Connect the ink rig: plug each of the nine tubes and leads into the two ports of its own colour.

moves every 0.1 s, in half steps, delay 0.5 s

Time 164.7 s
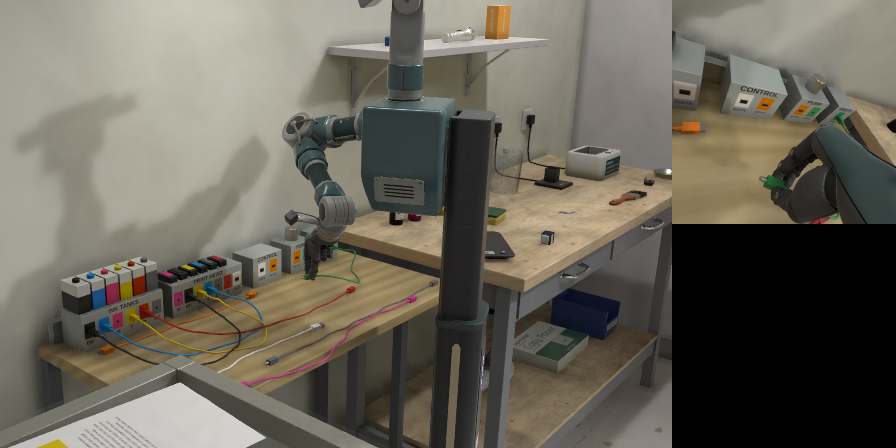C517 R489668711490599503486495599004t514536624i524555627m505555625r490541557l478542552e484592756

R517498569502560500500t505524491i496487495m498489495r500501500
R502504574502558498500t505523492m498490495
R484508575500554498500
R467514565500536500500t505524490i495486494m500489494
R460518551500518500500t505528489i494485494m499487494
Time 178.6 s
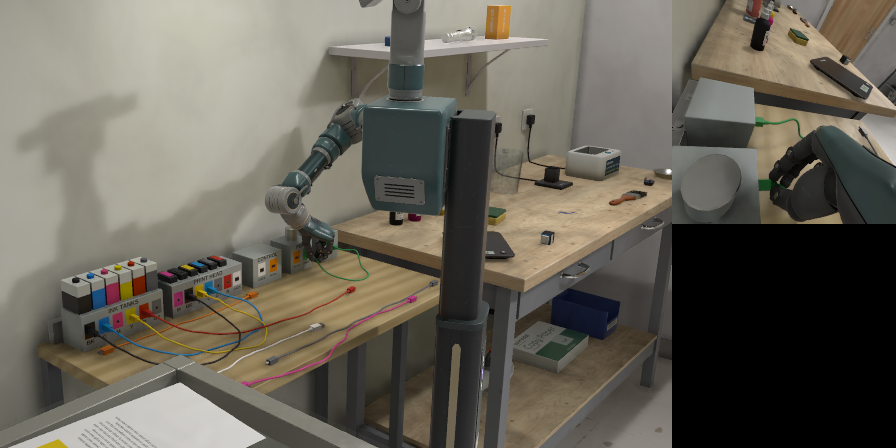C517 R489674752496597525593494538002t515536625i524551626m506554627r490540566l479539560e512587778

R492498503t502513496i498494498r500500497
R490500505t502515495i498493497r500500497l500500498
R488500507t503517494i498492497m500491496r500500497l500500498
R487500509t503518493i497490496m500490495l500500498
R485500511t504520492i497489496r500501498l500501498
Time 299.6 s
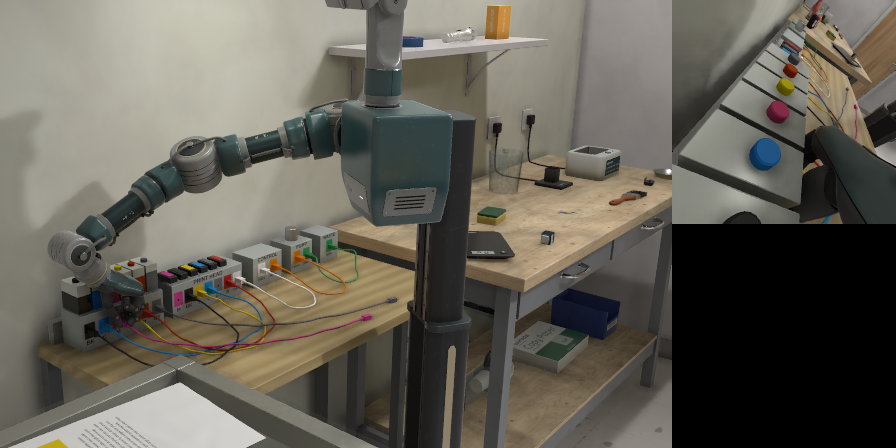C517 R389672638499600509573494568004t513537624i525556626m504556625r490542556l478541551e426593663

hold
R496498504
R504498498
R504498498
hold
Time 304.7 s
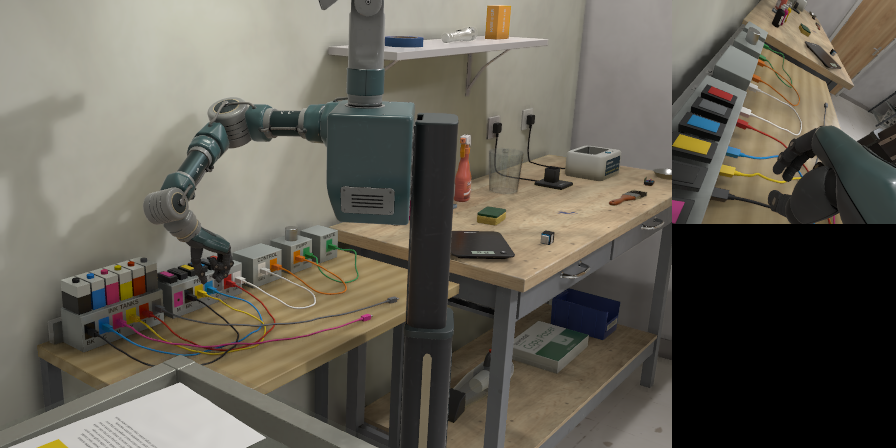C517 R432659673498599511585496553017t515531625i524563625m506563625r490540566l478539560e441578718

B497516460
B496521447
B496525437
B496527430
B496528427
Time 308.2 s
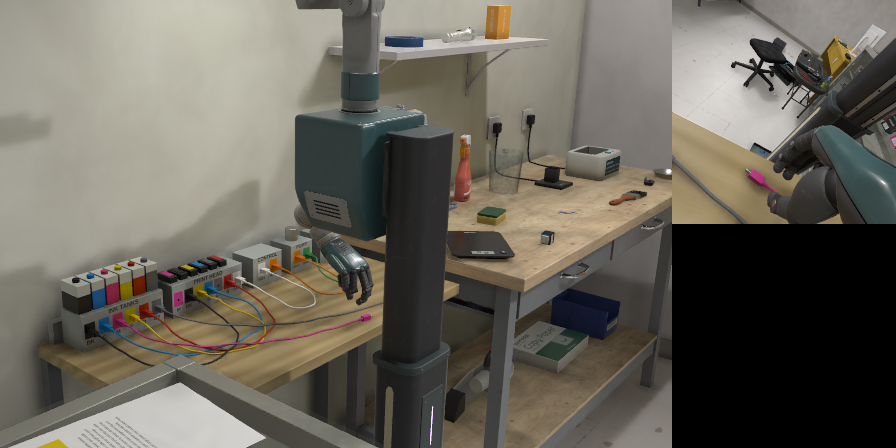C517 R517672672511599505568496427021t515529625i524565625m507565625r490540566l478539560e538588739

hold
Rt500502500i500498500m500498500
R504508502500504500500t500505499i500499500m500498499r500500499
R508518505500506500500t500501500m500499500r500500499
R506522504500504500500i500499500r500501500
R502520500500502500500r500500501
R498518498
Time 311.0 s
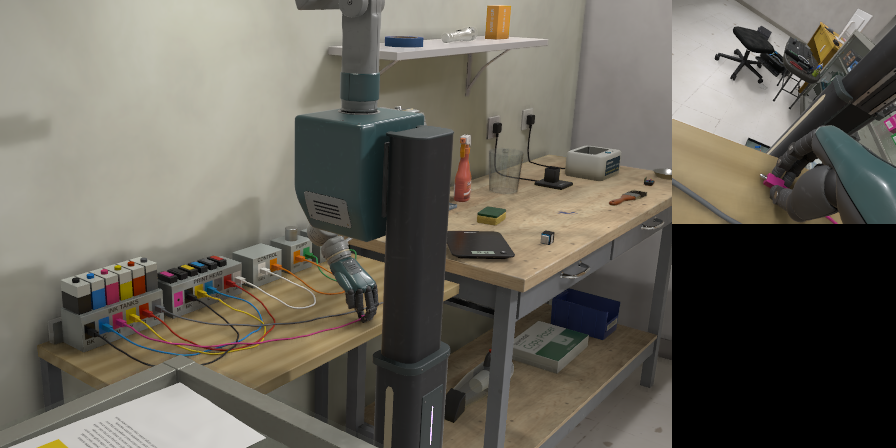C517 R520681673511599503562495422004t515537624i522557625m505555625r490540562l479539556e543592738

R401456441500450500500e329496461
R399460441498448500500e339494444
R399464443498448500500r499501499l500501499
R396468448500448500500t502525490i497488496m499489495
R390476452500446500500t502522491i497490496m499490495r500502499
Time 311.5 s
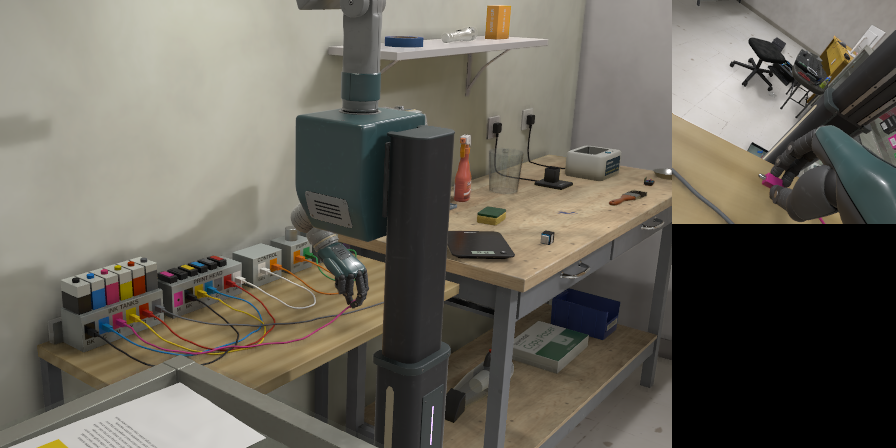C517 R508669666510599505577495436004t516537624i525557625m507555625r490540558l479540553e518591737

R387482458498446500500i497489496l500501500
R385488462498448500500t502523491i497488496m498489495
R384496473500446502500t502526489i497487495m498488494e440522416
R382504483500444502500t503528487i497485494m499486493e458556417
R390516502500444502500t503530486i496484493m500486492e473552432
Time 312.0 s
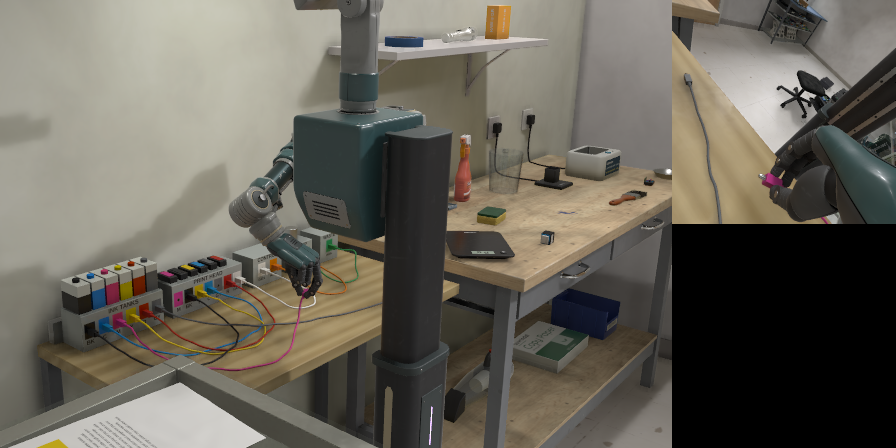C517 R479659653507599509598494480004t516537624i525557626m507555625r490542556l478541551e479589717

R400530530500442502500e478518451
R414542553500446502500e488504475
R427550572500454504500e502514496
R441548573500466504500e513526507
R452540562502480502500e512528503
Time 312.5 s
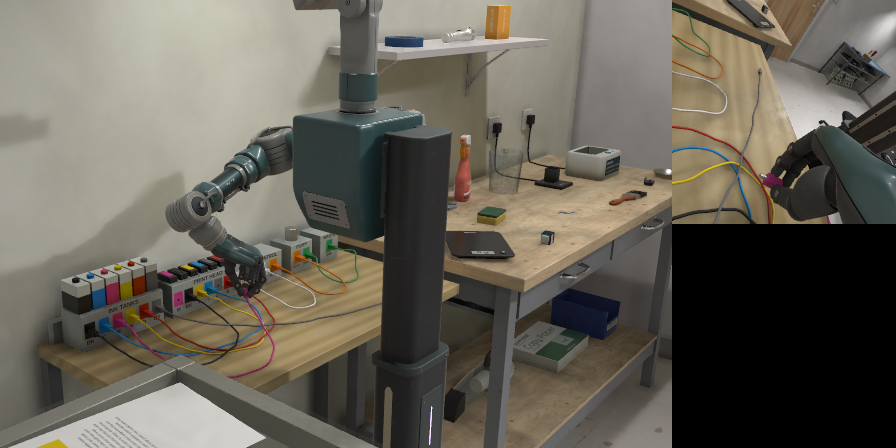C517 R447657646504599509595494530003t515538624i525557626m507555625r490543556l478542551e463596695

R463528545502490502500e506522498
R474518528
R485510517t502527488i498486494m497487493
Rt502522491i499489496m497490495
hold
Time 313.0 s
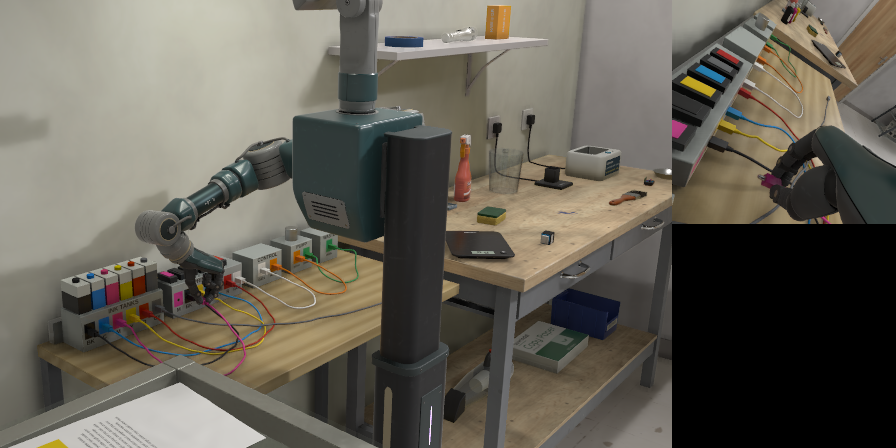C517 R426668660500600509576494565004t516537624i523557625m509555625r490543556l478542551e463600691

hold
hold
R496502502496502498500
R490504505492502495500e502512494
R488504507489502491500
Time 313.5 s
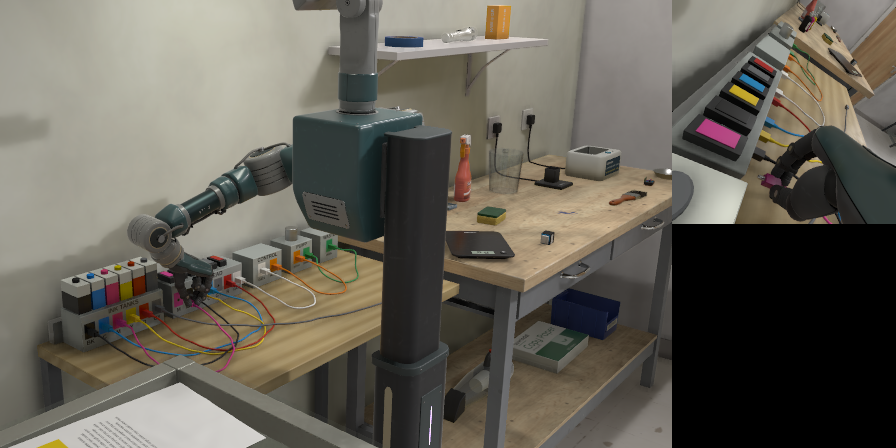C517 R421671665500600510574494567004t516537624i524557625m508555625r490543556l478542551e463601691

R490504507491502491500
R488502507
R488500507
R491500509
R492500507
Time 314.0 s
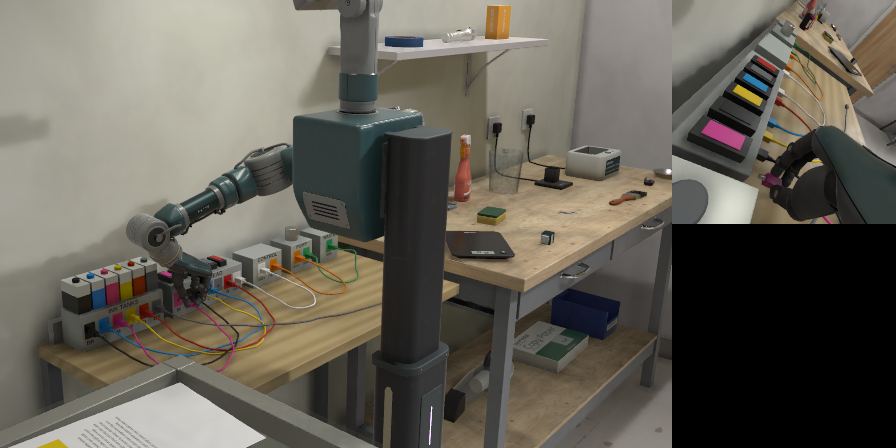C517 R420672666502600506575495566004t516537624i524557626m507555625r490543556l478542551e463603690

R492498507
R492498505
Rt502523490i497488495m499489494
Rt503526489i497486495m499487494
Rt503529487i497485494m498486493
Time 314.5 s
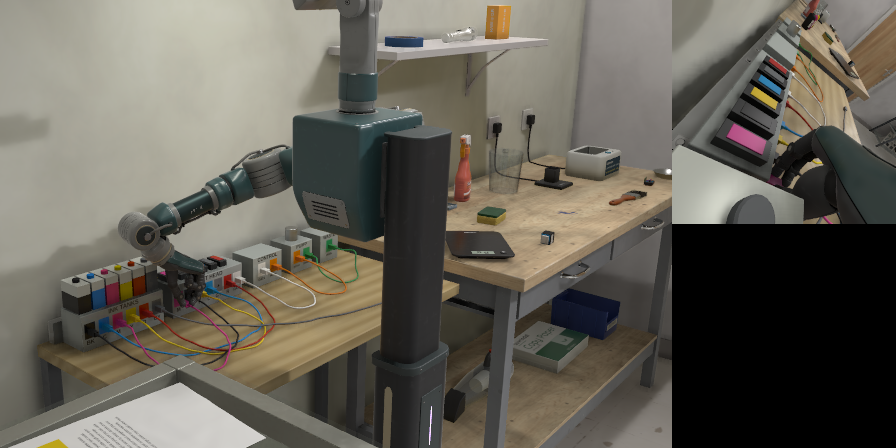C517 R417673668506600503575494566004t516537624i524557626m507555625r490543556l478542551e462602688

Rt503530486i496484493m498485492
hold
R496498502
R492498505
R488498505
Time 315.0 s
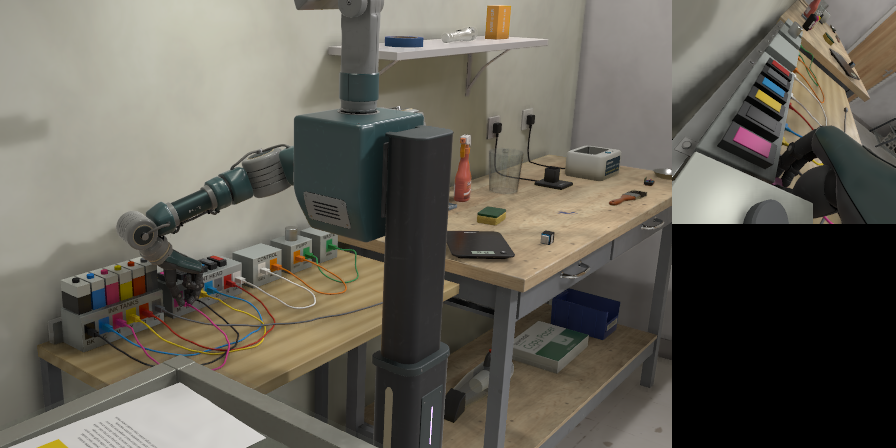C517 R416673669506600502575494566003t515538624i525557626m508555626r490543556l478542551e462602687

R484498507
R485498509
R483498511
R483498511
hold
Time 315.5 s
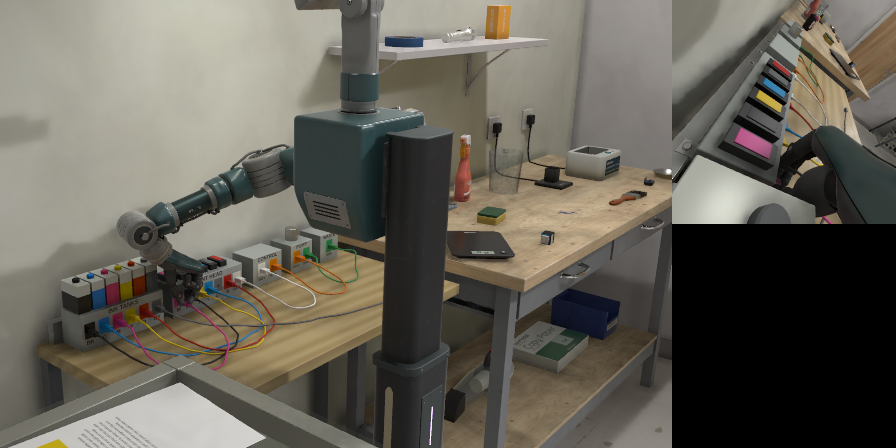C517 R416673669506600502575494566003t516538624i524557626m509555625r490543556l478542551e462602687

hold
R494500502
R504500498e507508510
R504500496
hold
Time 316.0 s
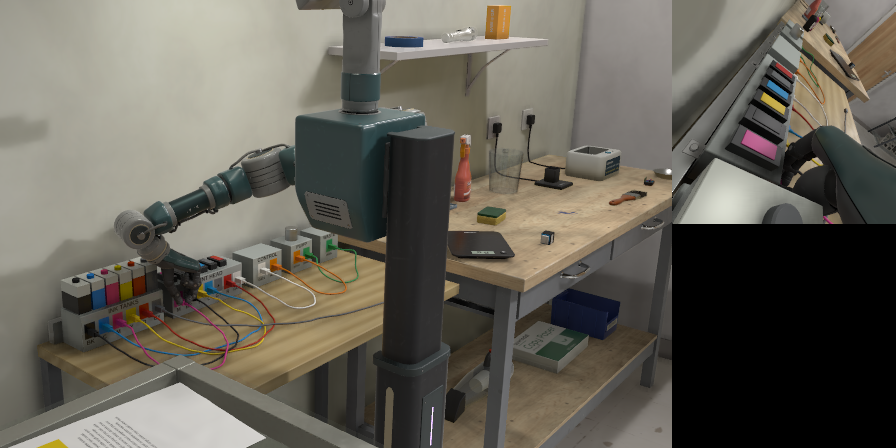C517 R415672670507600502575494566003t516539624i523558626m508555625r490543556l478542551e461602686

hold
R502498496500500500500
Rt501521491i498489495m497490494r500499502l500499501
Rt500505497i500498498m498500498r500499503l501498505
Rt499493500i500505500m498508500r500498508
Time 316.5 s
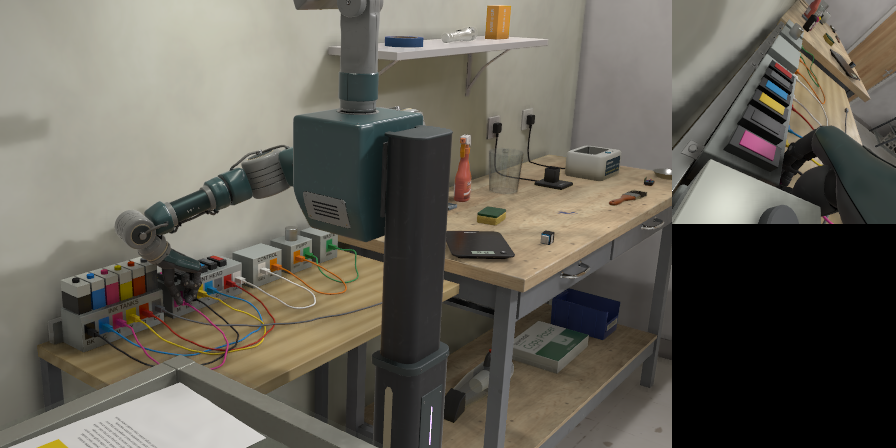C517 R415672670506600502575494566003t516538624i523558626m509555625r490543556l478542551e462603687

Rt499491500i500506500m499509500r500499505
Rt499491501m499508501l500500502
R502500500t500496501m500503501r500500502l500500502
hold
Rt500501500i500499500m500499500r500500502l500500502
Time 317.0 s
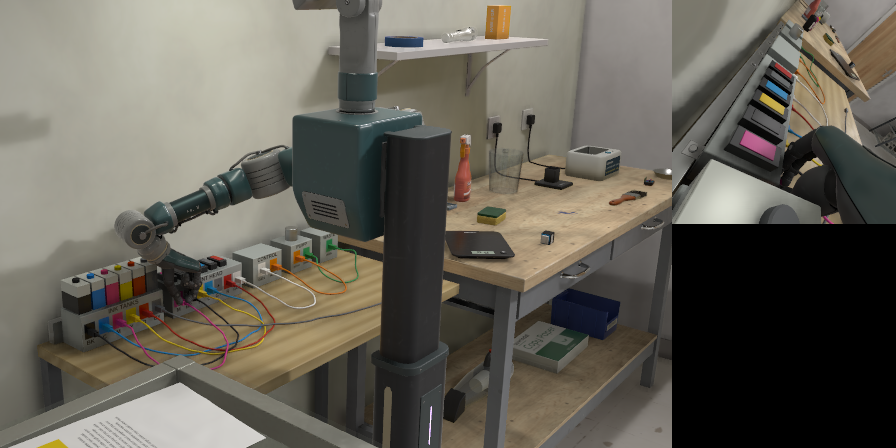C517 R415672670506600502575494566006t516537624i524559625m507557625r490542559l478540554e462603687

R502496498r500500502
R506490496
R517480491500502500500l501499501e501484516
R535474489500506500500e506476532
R562478501500518502500e520482555
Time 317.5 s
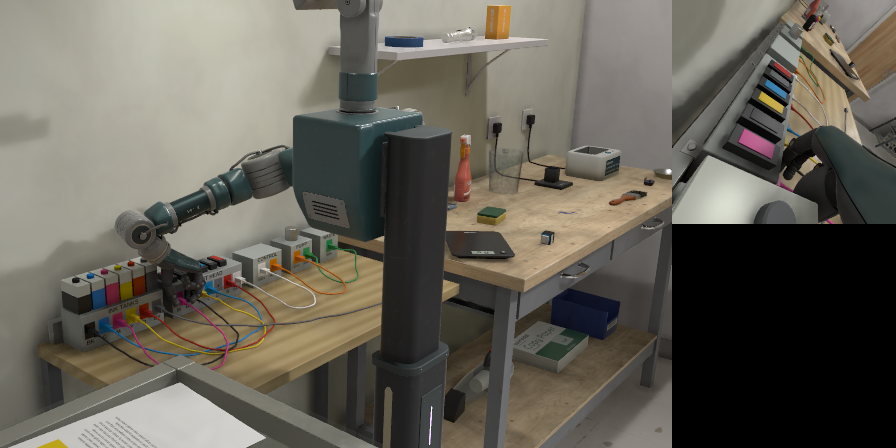C517 R415672669506600502575494566021t515529625i524564625m506565626r490541564l478540558e462603687

R585488514502530502500e540492573
R604494524502540500500e548488583
R613498530502544500500e551462586
R617500531502546500500e554448584
R619500529502548500500e570472581
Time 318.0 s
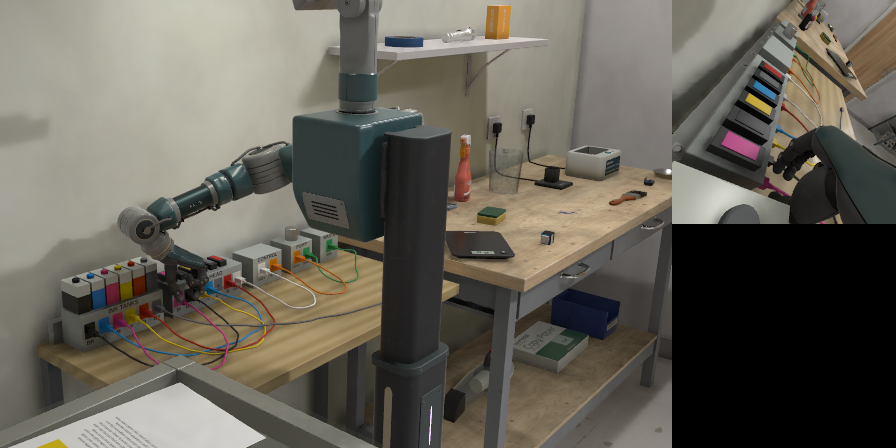C517 R420668668506600502577494563019t515530625i524563625m506564625r490541566l479539559e464599694

R619500529502548500500e592502581
R619500529502546498500e604512576
R617500531502546498500
R615500530504546498500
R615500530504546498500
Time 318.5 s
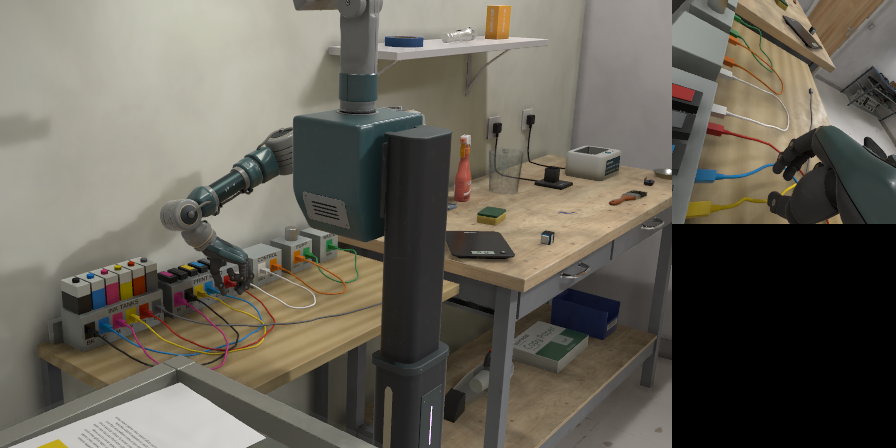C517 R449667675504600503595495531019t515530625i524563625m506564625r490541566l479539560e479591716

R615500530504546498500
R617500529504544498500
R617502529504544498500
R615504530502544498500
R613508530502544498500
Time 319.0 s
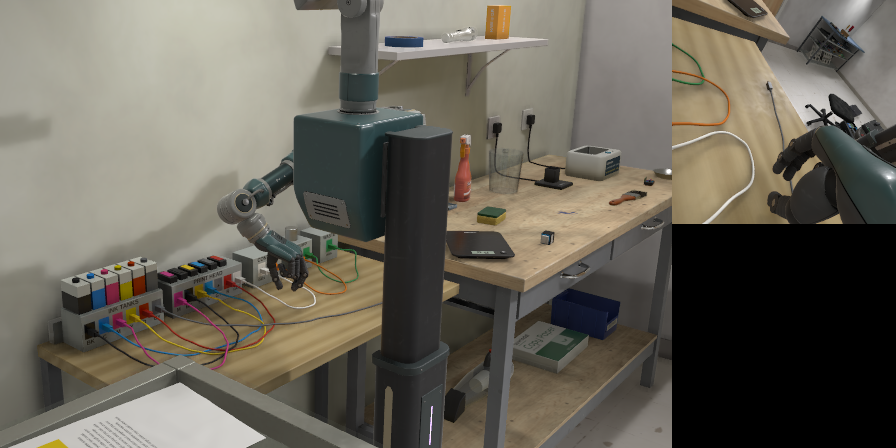C517 R480667684506600504599495488019t515530625i524563625m506564625r490541566l479539560e509592734

R613510530504544498500
R608512528504544498500
R590518523504538498500
R565524517504532498500
R533528510502524498500
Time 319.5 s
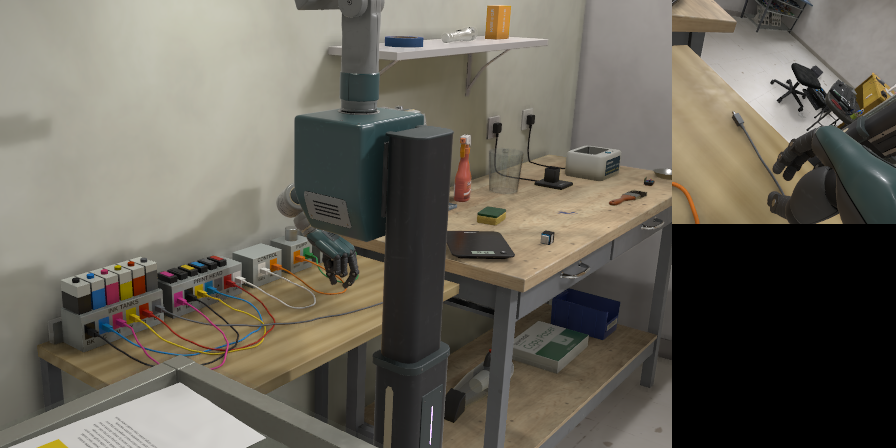C517 R511668692508600503586495449019t515530625i524563625m506564625r490541566l479539560e550588738

R510526503500516498500
R500516500500508500500
hold
hold
hold
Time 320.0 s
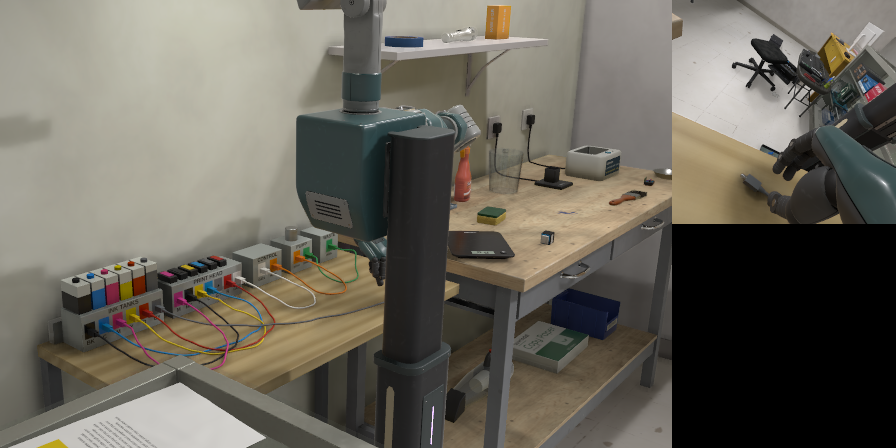C517 R535674699511599502561495421019t515530625i524563625m506564625r490541566l479539560e576582730

hold
hold
R498498498
hold
hold
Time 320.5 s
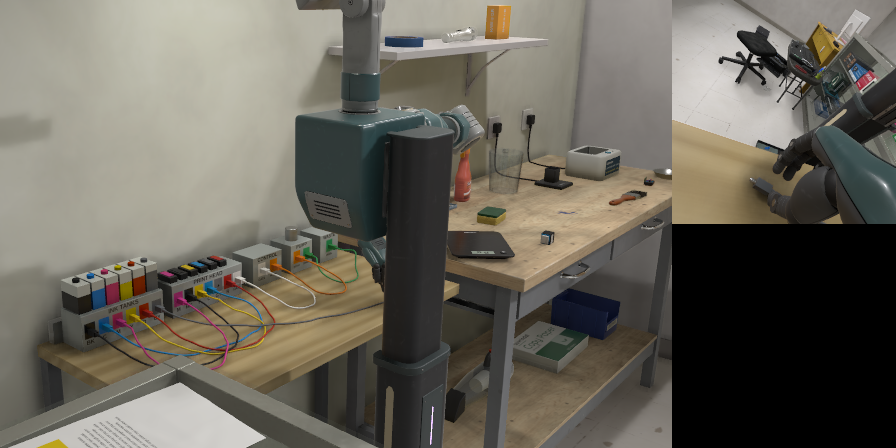C517 R535676699511599502558495419019t515530625i524563625m506564625r490541566l479539560e576583730

hold
R504508500t500501500m500499500
R508518503
R508522501
R504520500
R500518496
R500514496
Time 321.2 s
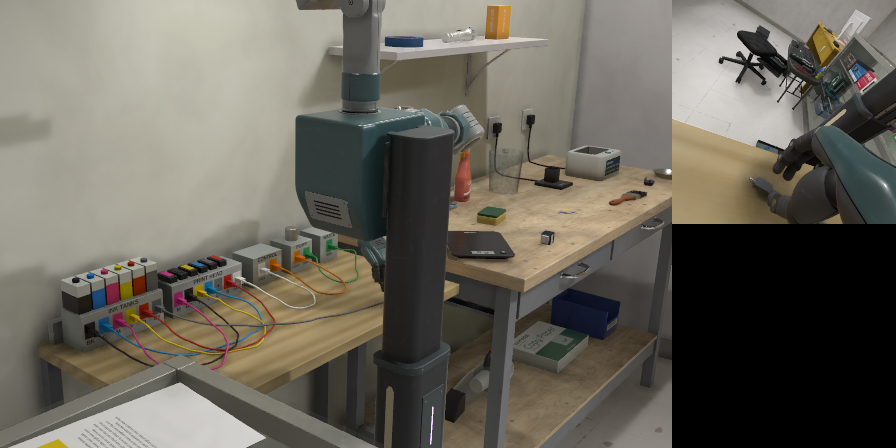C517 R535676699511599502558495419019t515530625i524563625m506564625r490541566l479539560e575583730

R500508498
hold
hold
Rt500502500i500497500m500497500
Rt500505500i500495500m500495500
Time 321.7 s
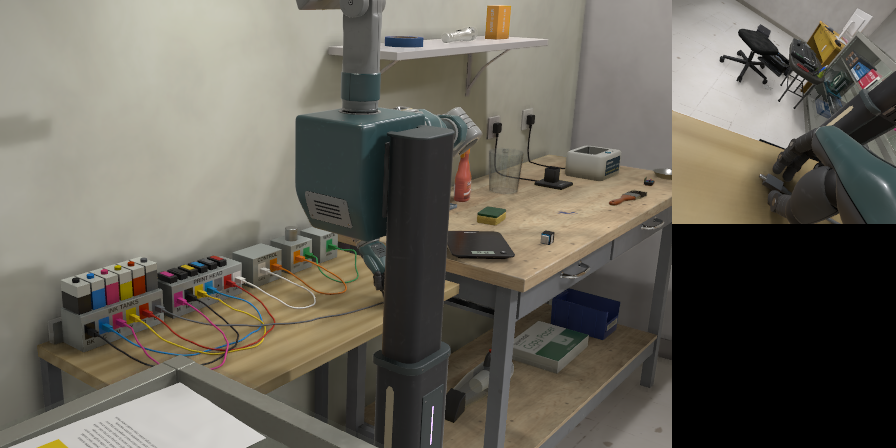C517 R536682700511599502558495419018t515531624i524563625m506563625r490541566l479539560e574585731

R502502498i500495500m500495500
R502502498500500498500t500506500i500495500m500495500
Rt500507500i500495500m500495500
Ri500494500m500495500
Rt500508498i499497499m500497499
Rt502519493i498492497m499493496r500500498l500500498
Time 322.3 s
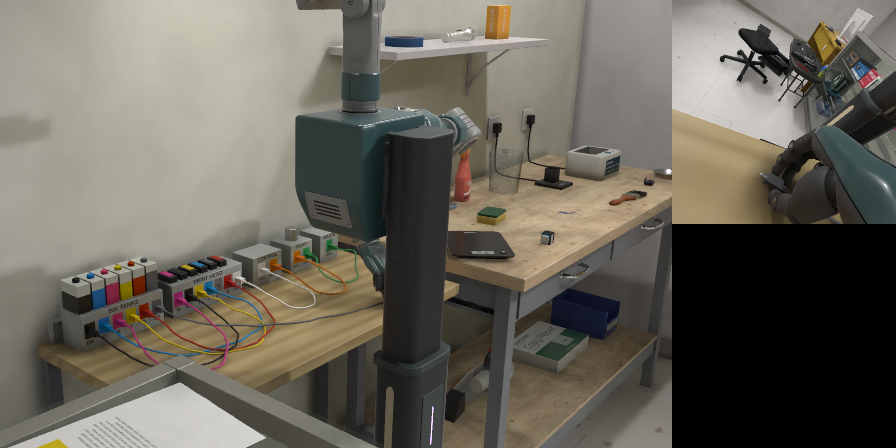C517 R536682700511599502558495419012t515532625i524559626m506559625r490541566l479539560e574585731

Rt503530487i497488494m499489493r500500497
Rt504532485i497486494m499487493l501500497
Rt504532485i496484493m499486492r500500497
Rm499486493r500500497l501500497
R504502494500500500500t504531486
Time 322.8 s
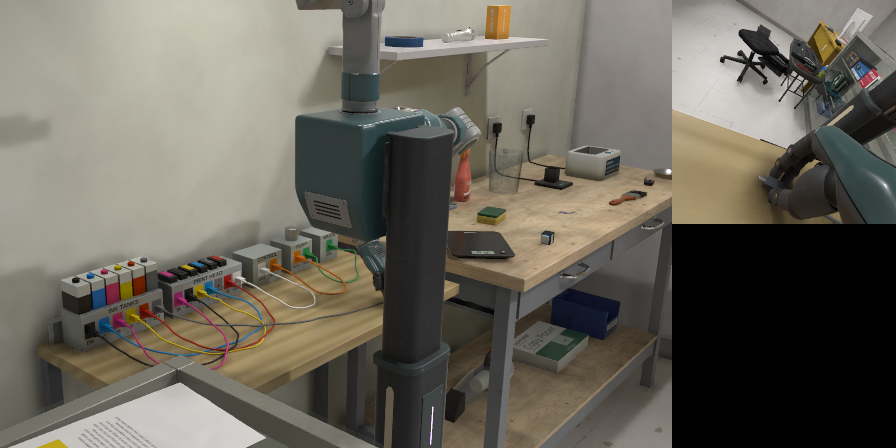C517 R536681700511599502558495419007t515534625i524556626m506556626r490540566l479539559e573585731

Rr499500497l500500498
R502502496l500500498
Rr500501497
Rl500501498
R502492496
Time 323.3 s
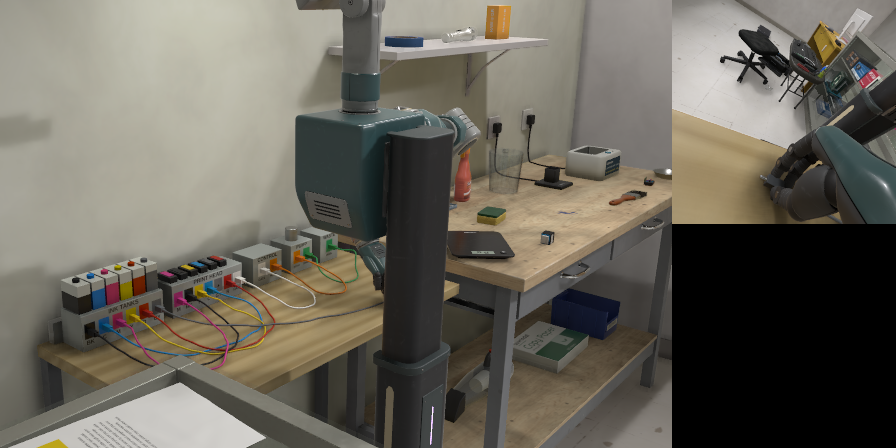C517 R536682700511599502558495419004t514536625i523556626m503554624r491540561l480539555e574585731

R502480496r499501498
R500472496
R500472496r499501499l500501499
R500482498
R500494498
hold
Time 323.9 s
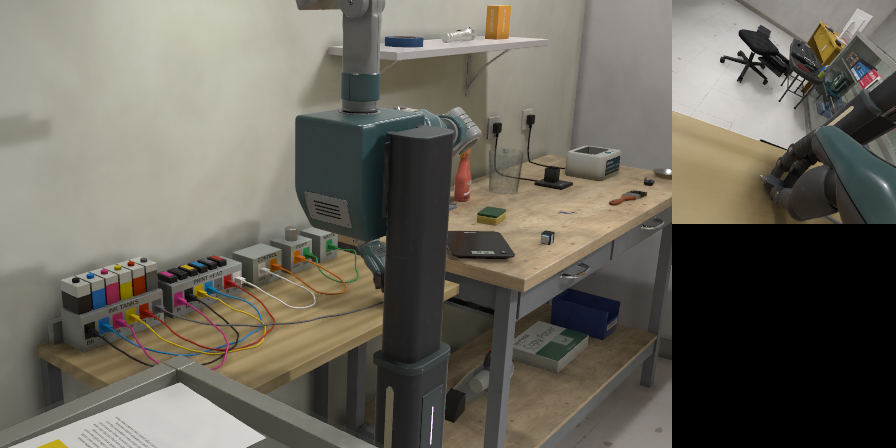C517 R537680700511599502558495419004t514536625i523556626m503554625r490541557l479540552e575584730

hold
R496490494500498500500
R489482489500494500500
R472476478500484500500e469498516
R453472467500474500500e444508526
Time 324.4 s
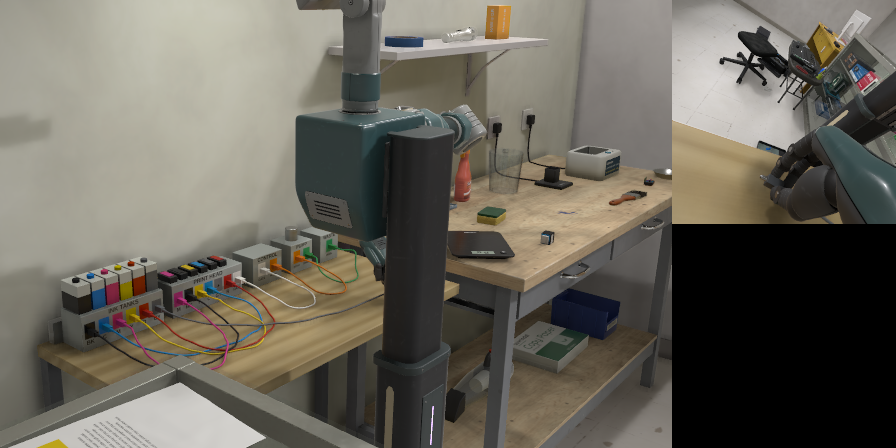C517 R536676700511599502558495419004t514536625i523556626m503554625r490542556l478541551e577583729

R432466455500464500500e414518534
R419464442500456500500e382526537
R409466437500450500500e350526533
R405468435498448500500
R403472437498448500500
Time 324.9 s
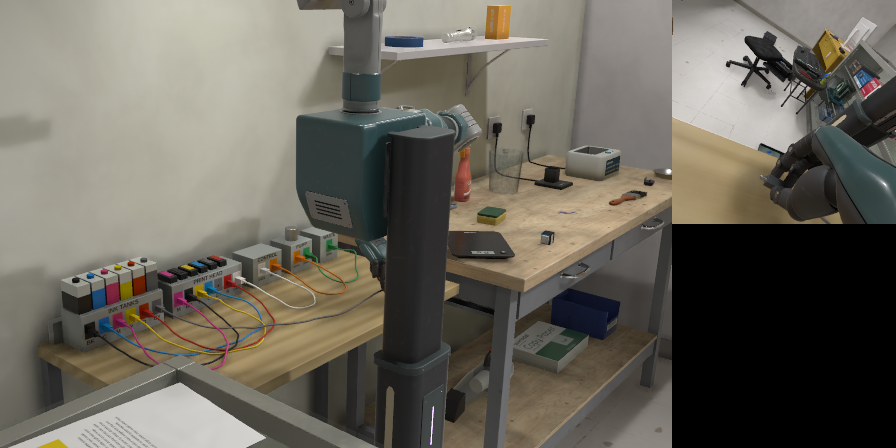C517 R531671696511599503567495426004t514536625i523556626m503554625r490542556l478541551e570583733

R401476441498448500500
R398480447498448500500
R394484454498446500500
R391488460500446500500e353476441
R389492466500448502500e358444430
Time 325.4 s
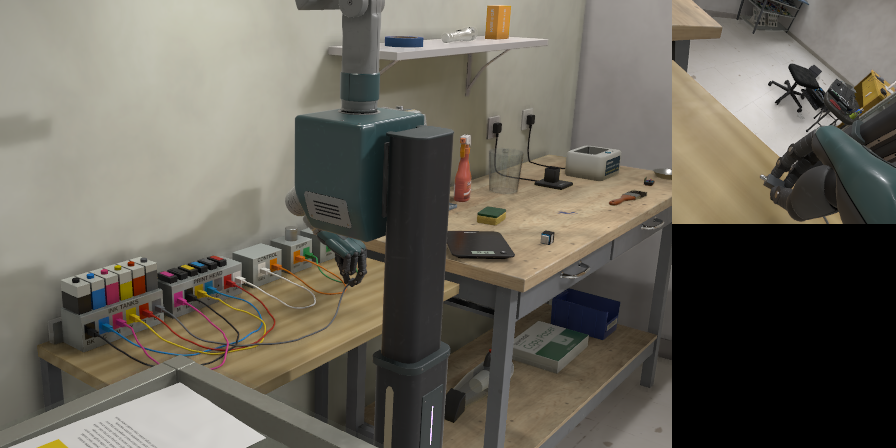C517 R507663682508599507593495463004t514536625i523556626m503554625r490542556l478541551e529590739

R388498476498446502500e382444429
R393506492498444500500e415468436
R405518517500444500500e446484454
R415530540500446502500
R426538560500452502500
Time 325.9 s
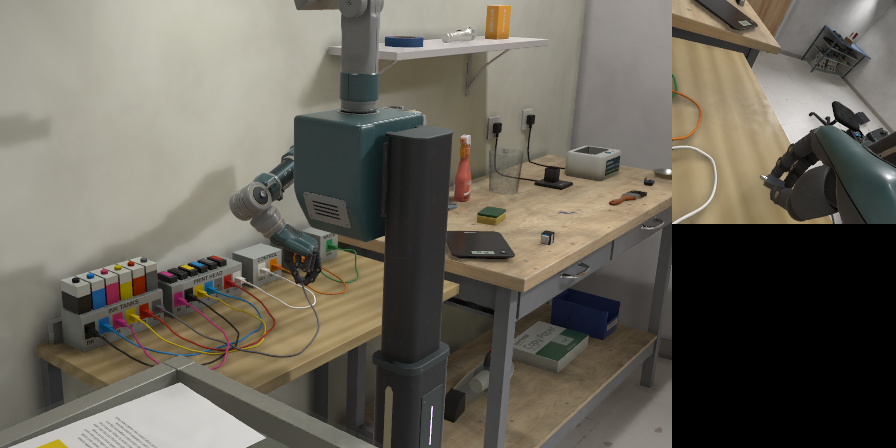C517 R477659671505599510599494512004t514536625i523556626m503554625r490542556l478541551e488587725

R437540569500460502500
R446536562500474502500
R457528547500488502500e504516502
R470520530e504518502
R481512517e502512500
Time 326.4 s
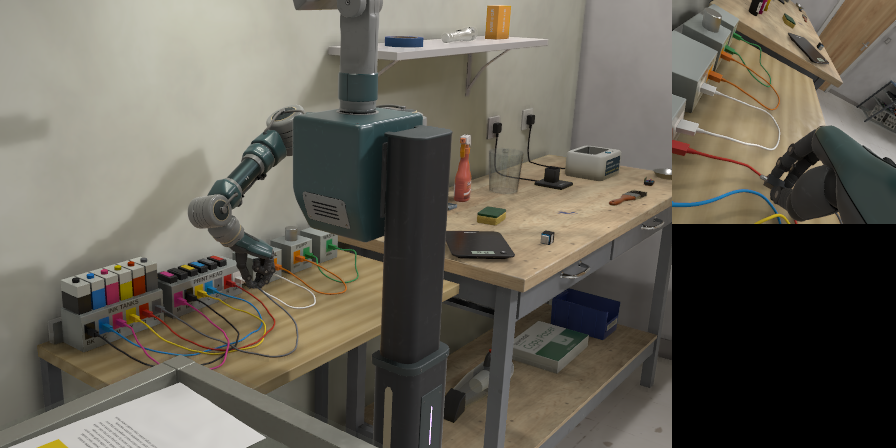C517 R452665677501600510582494557004t514536625i523556626m503554625r490542556l478541551e473582713

R492504507e500504500
R498500500e500502500
hold
hold
R496502502502494502500
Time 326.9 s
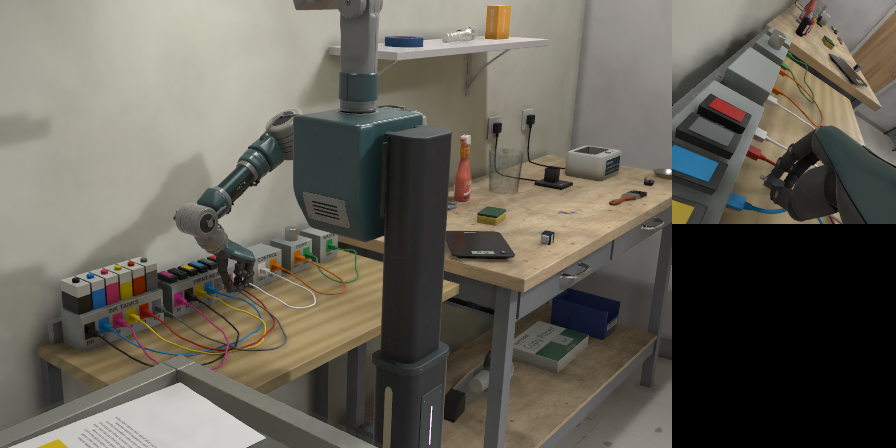C517 R441672689500600509574494567004t514536625i523556626m503554625r490542556l478541551e474585713

R490504507502488502500
R488504507502484502500
R488504507502486502500
R488502507
R489500509
R490498507
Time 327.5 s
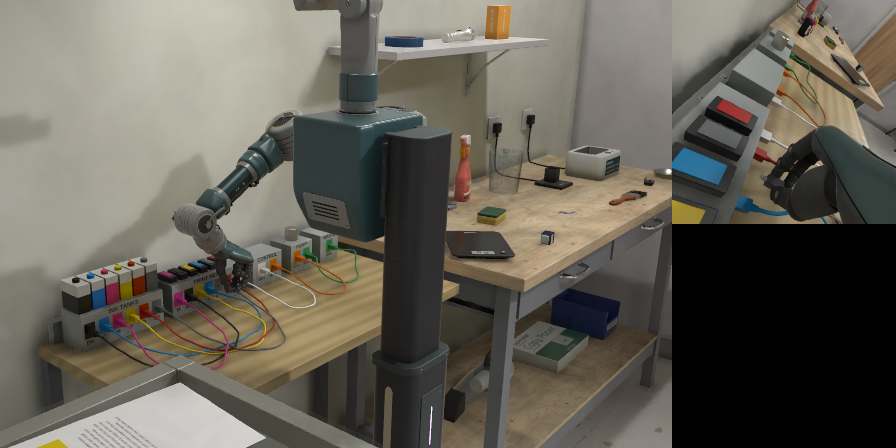C517 R440672690498599510572494569004t514536625i523556626m503554625r490542556l478541551e474585713

R490498505
R490498503
R492500503
R492500503
hold
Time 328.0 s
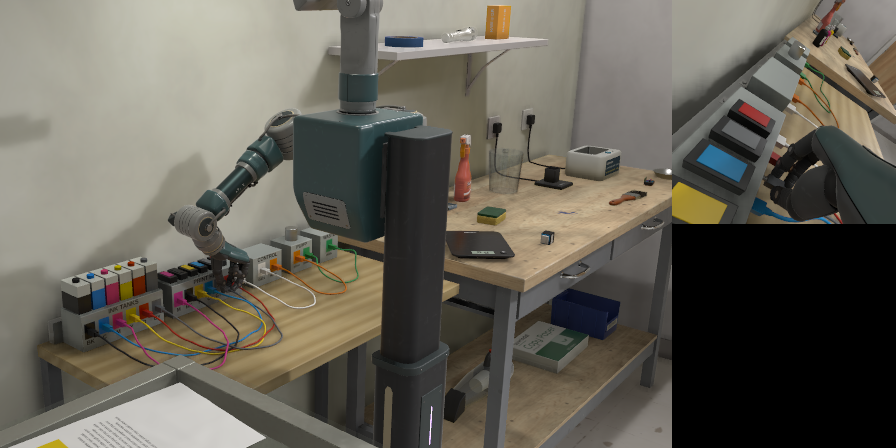C517 R437673693497599510567494574004t514536625i523556626m503554625r490542556l478541551e473584713

hold
R492500505
R488500507
R487500511
R487500509
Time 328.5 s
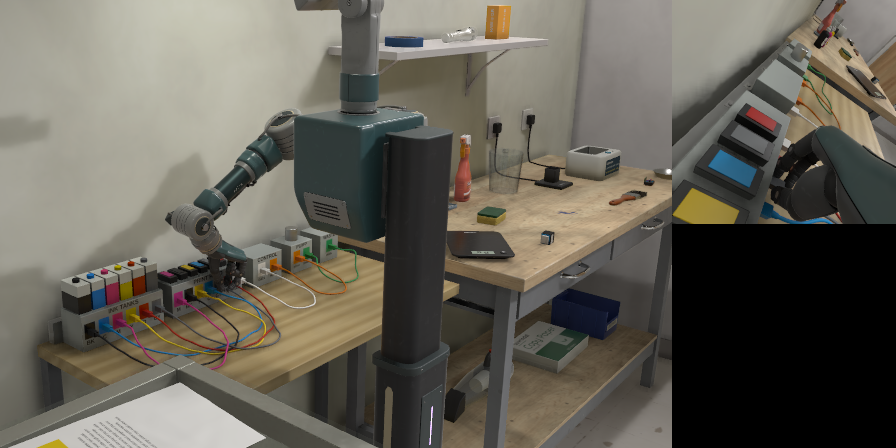C517 R436673693497599510567494574004t513537625i523556626m503554625r490542556l478541551e473584712

R485498511
R483498511
hold
hold
R494500502
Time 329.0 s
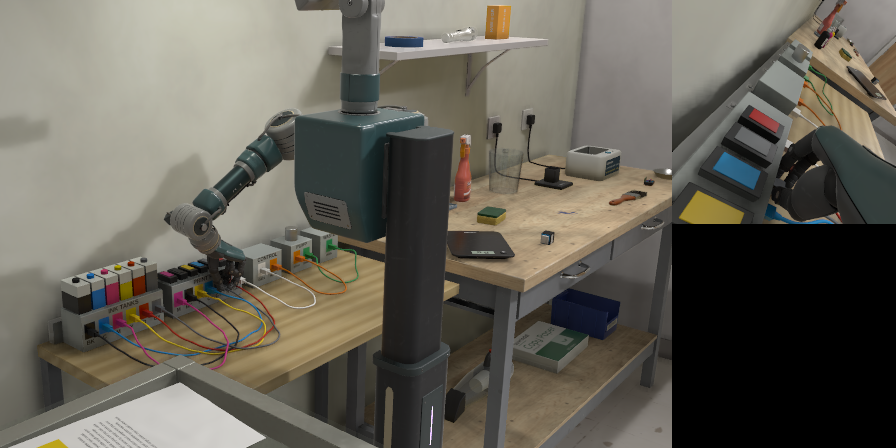C517 R435673694498599510567494574004t512537624i523556626m502555625r490542556l478541551e473584712

R502500498
R502500496
hold
hold
Rr500501500l500501500
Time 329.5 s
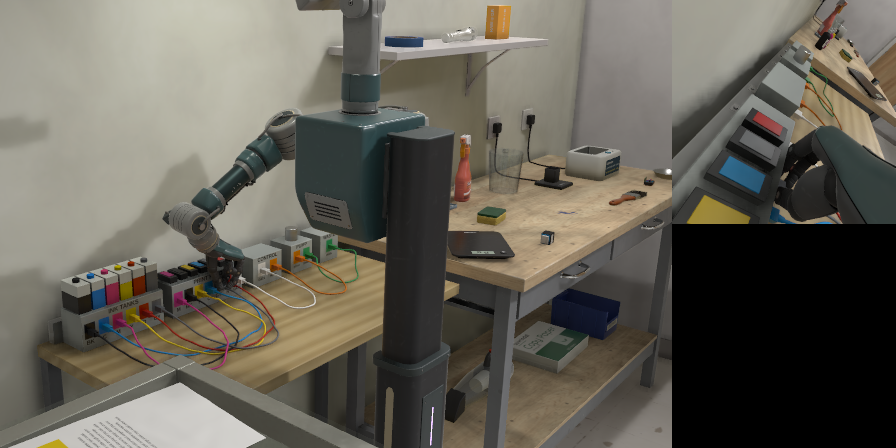C517 R434673695498599510567494574004t512537624i523556626m502555625r490542556l478541551e473584712

Rt504523491i499489496m503491495r500500501l500500501
Rt503507497i500498498m503499498r500499504l501498506
Rt502496499i500505499m502506500r500499506l501498505
Rt501495500i500505499m501507500r500499505l501498506
Rt500495500i500504500m501506501r500500502
R500498500m501505501r500500502l500500502
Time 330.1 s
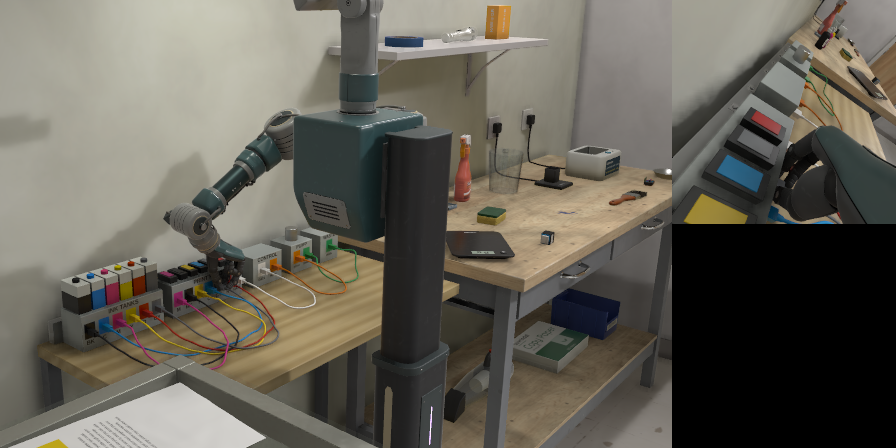C517 R434673694497599510567494574004t513537625i523556626m503555625r490542556l478542551e473584712

R502496500r500500502l500500501
R504490496500498500500i500499500m501504501r500500502l500500501
R511480485m501504501r500500502
R514470469m500501500
R504470442500496502500t500501500m500498500r500499501
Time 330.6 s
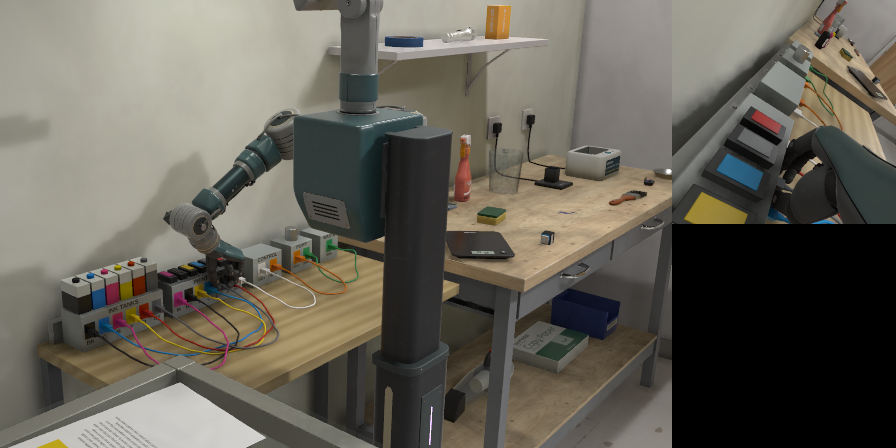C517 R434673694497599510567494574014t515532624i524562625m506561624r490541563l479539558e473584712

R492474416500492500500
R482476397500490500500e462512451
R476476390500490500500e466546444
R476478388500490500500e474572442
R478478391498490500500m499500500e471552436
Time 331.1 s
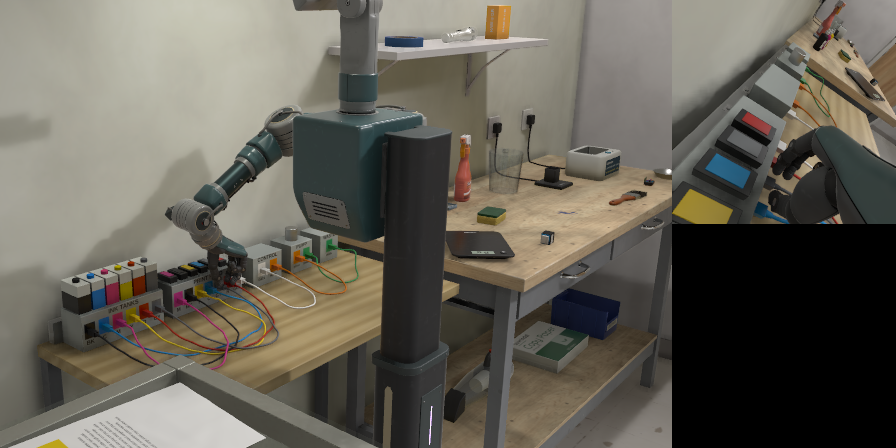C517 R436668690496599510566495575017t515531624i524562625m507565625r490541566l478539560e472581711

R481480403498492502500e465516430
R482482417500492502500e467492436
R487486439500494500500e476490452
R491492461500496500500e485494467
R497496480e493496482
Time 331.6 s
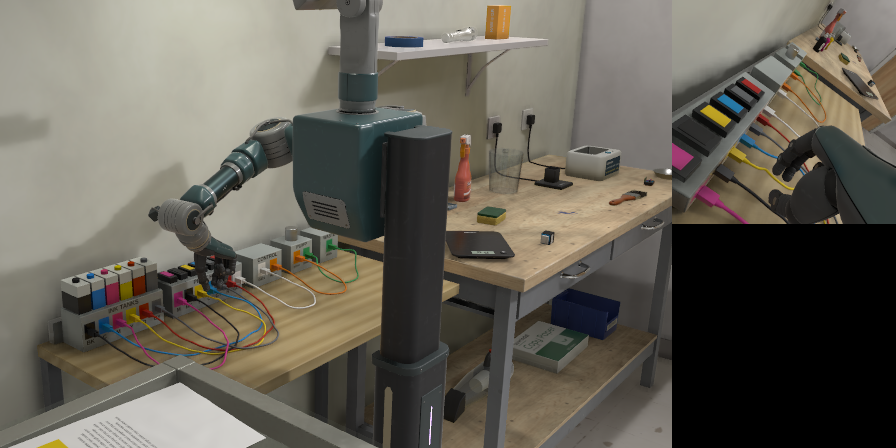C517 R431661663495599510559495581015t515532624i524562625m507563625r490540566l478539560e463591696

hold
hold
hold
hold
hold
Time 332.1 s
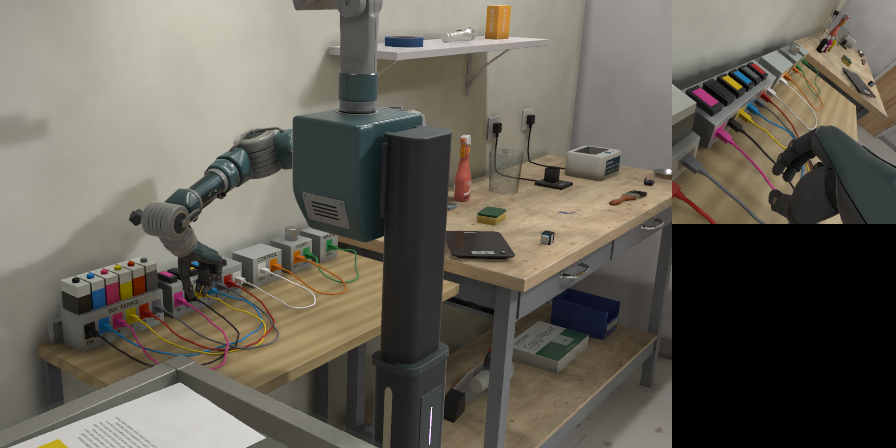C517 R426658646494599509555495584015t515532624i524562625m506563625r490540566l478539559e457590684

R504500500
hold
hold
hold
hold
hold
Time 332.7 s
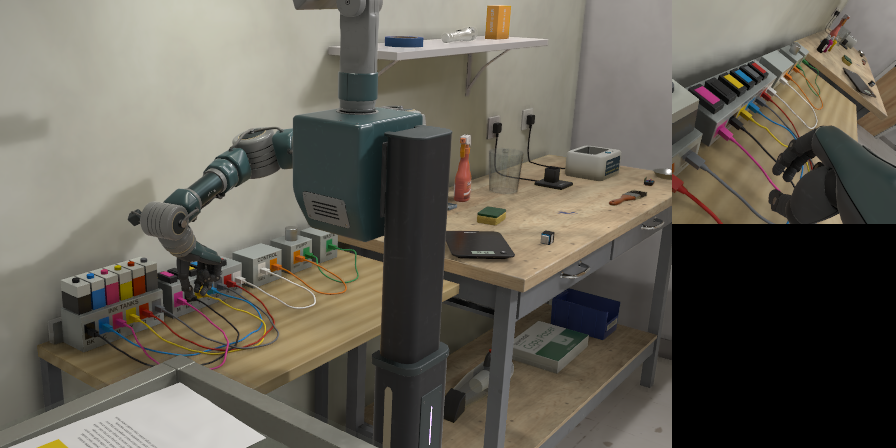C517 R427658645494599509555496584015t515532624i524562625m506563625r490540566l478539559e457590684

hold
hold
hold
hold
hold
